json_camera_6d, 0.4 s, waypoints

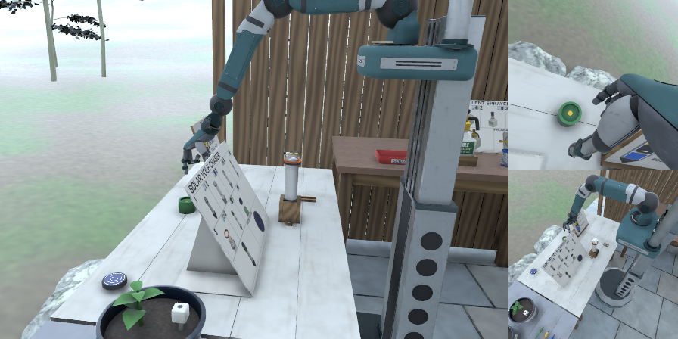R -195 1 1314, 9 99 6, -88 6 48, 52, tips 15 1 125, 15 92 126, 6 43 74. Base. Camera 561, 1 -95 -31
{"arm": {"position": [-0.195, 0.001, 1.314], "rotation": [-0.470, 0.096, -0.878, -0.878, 0.056, 0.476], "gripper": 0.052, "thumb": [0.015, 0.001, 0.125], "index": [0.015, 0.092, 0.126], "middle": [0.006, 0.043, 0.074]}, "base": [0.000, 0.000, 0.000]}

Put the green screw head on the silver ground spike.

{"arm": {"position": [-0.241, 0.046, 1.326], "rotation": [-0.419, 0.149, -0.896, -0.892, 0.116, 0.436], "gripper": 0.052, "thumb": [0.015, 0.001, 0.125], "index": [0.015, 0.093, 0.126], "middle": [0.006, 0.043, 0.074]}, "base": [0.000, 0.000, 0.000]}
